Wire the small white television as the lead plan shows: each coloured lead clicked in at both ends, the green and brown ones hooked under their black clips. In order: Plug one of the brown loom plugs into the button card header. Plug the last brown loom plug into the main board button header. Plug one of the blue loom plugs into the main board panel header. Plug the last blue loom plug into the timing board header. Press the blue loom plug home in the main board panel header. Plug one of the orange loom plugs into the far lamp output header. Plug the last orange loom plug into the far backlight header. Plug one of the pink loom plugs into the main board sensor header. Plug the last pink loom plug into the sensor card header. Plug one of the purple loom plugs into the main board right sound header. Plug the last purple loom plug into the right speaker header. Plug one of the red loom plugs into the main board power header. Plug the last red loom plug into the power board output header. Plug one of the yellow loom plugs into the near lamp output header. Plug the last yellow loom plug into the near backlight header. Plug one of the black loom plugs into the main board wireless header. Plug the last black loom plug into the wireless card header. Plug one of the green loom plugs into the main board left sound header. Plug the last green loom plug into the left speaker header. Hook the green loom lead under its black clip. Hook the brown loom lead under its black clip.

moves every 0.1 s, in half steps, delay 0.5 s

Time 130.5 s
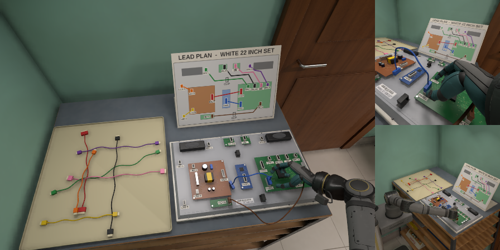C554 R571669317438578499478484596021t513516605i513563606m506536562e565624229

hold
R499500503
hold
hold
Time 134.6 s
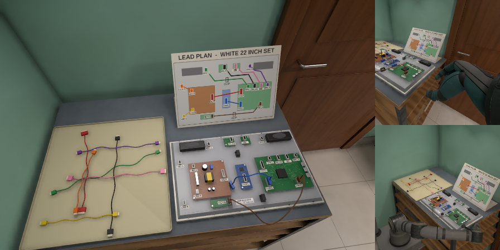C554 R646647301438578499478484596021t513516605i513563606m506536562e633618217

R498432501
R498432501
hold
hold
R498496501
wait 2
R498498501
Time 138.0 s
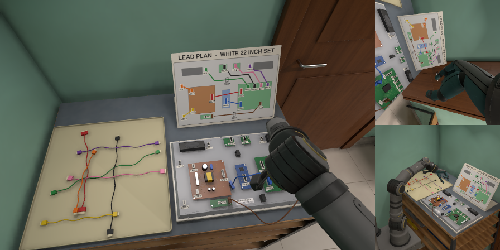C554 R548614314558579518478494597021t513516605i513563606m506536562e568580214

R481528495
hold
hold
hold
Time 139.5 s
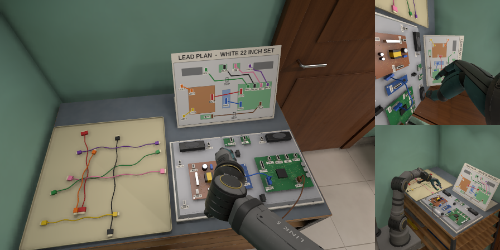C554 R530638313559577523464500593021t513516605i513563606m506536562e563581220

R494568499
R491608496
R488628496
R491630496500498500500
R493626497
R503608501
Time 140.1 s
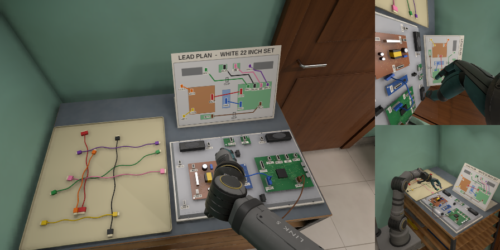C554 R530641313560577523464500593022t513516605i513564606m506536562e563582221

R515586505
R518556506498500501500
hold
hold
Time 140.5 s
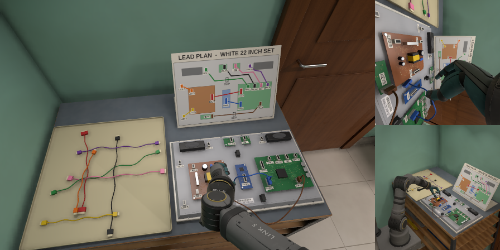C554 R528662312560577523464500593022t513516605i513564606m506536562e557585227

hold
R503500501
hold
hold
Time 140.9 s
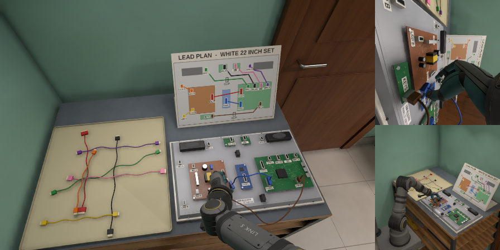C554 R530674313560577523463500593022t513516605i513564606m506536562e554587231

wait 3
R509508504502500499500
R515516505
R518518506
R513516506
R510510505
R509510504
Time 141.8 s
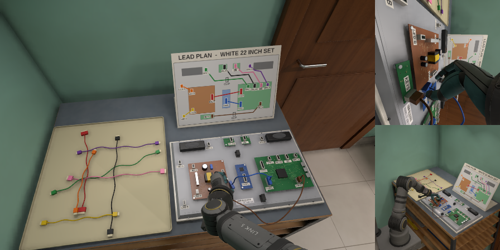C554 R530674313559577523463500593022t513516605i513564606m506536562e554588231

hold
hold
hold
hold
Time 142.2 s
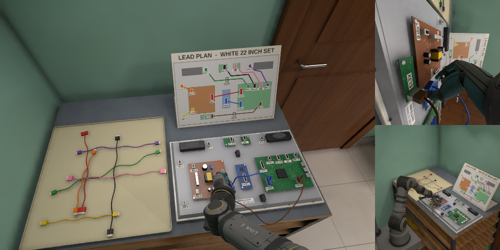C554 R532677313560577524463500593022t513516605i513564606m506536562e554588232

Rt500506500i500494500
hold
Ri500493500
Rt500505500i500493500
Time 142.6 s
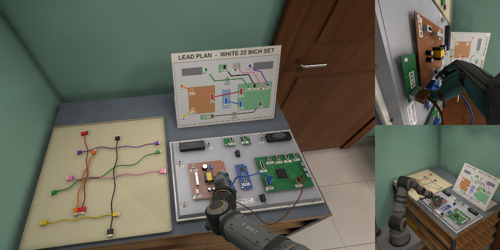C554 R533678314560577524463500593022t513516605i513564606m506536562e553588233

Rt499500500i500497500
Rt500504499i501495499
Rt501509497i502491497m500500498
Rt501512497i502489497m500500497
hold
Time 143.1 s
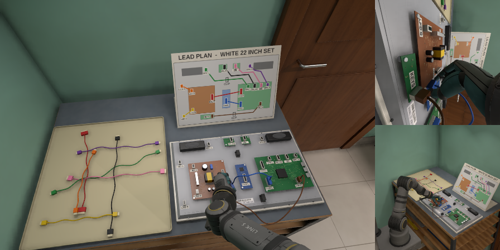C554 R533678314560577524463500593014t513521605i512558606m506536562e553588233

Rt501512497i501489497m500500497
Rm500500497
hold
Rm500500497
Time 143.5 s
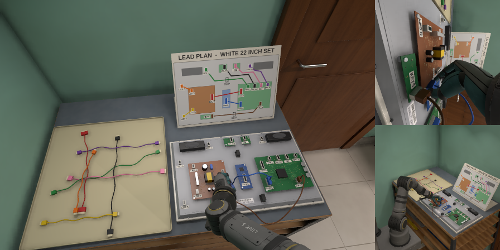C554 R533678314560577524463500593013t513521604i513556606m506536561e553588233

hold
R501498502
R501490502m500500498
R501480502
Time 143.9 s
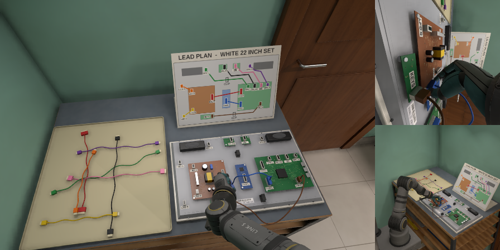C554 R533678314560577524463500593012t513522604i513556605m506537558e553588233

R503464501
R502456499m500501499
R502464499
hold
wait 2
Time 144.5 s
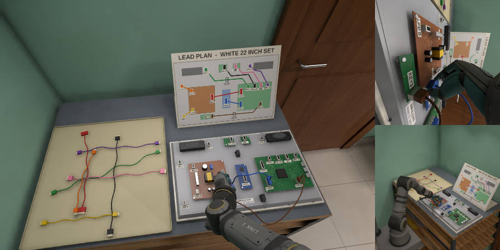C554 R533676314560577524463500593012t513522604i513556605m506537554e554588232

hold
hold
hold
hold
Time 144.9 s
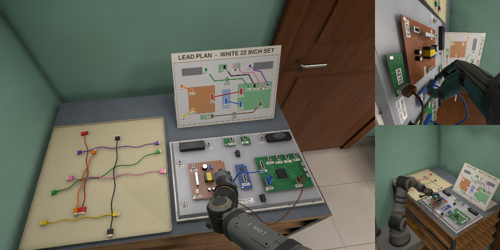C554 R533671314560577524463500593013t513522604i513556605m506537553e556586230

R523490514500512504500t502513497i502487496
R545482527499526510500
R562478537498536513500t502514497
R562482537498538513500
R550496528499528510500
R535510519
R518522510
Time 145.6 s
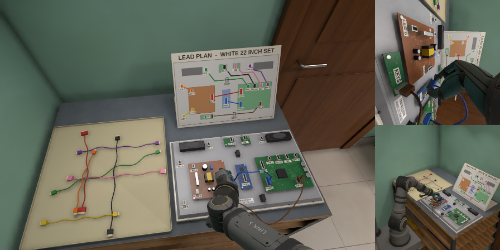C554 R535671314560577522466500594013t513522604i513556605m506538553e556586230

R508524505
R503518501
hold
hold
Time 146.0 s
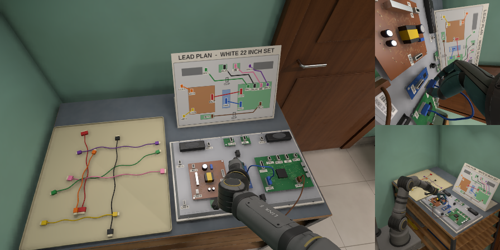C554 R545669320557582510486499599012t514522605i513556605m506538553e558587233

R501502502
hold
R501500502
hold
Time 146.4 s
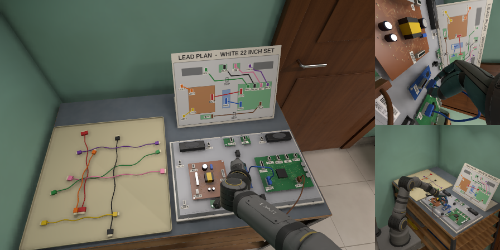C554 R545672320557582509486498599012t514522605i513556605m506538553e557588234

hold
hold
hold
R503502501499504503500
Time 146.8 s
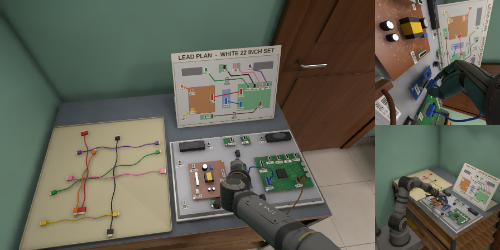C554 R545672320557582509486498599012t514522605i513556605m506538553e557588234

R503502501499506506500
R503504501
R503506501
R503506501
R503508501503500501500
R502506499503502501500
R502506499503502501500
hold
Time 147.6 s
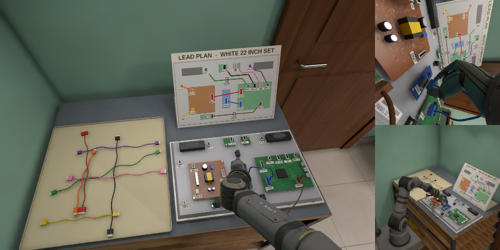C554 R545673320556583508488499599012t514522605i513556605m506538553e557588234

hold
R503504501
hold
R503504501500500500500
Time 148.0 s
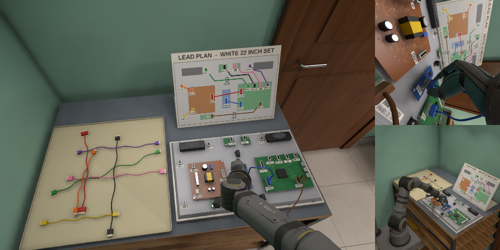C554 R545674320555583508489498599012t514522605i513556605m506538553e557588235

hold
hold
hold
Rt502520493i502481493
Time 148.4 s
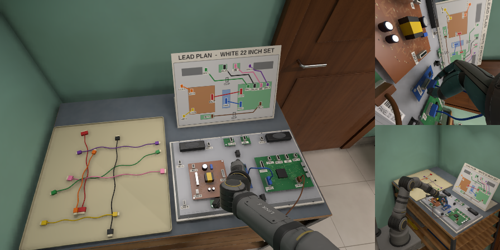C554 R545674320555583509490497599012t513522605i513556605m506538553e556588235

R503506501502502499500t503525491i504476491
R503508501503502501500t503526490i504476490
R502510499506502501500i503475490
R503510498503502501500i498474489
hold
Rt507524491i501474489
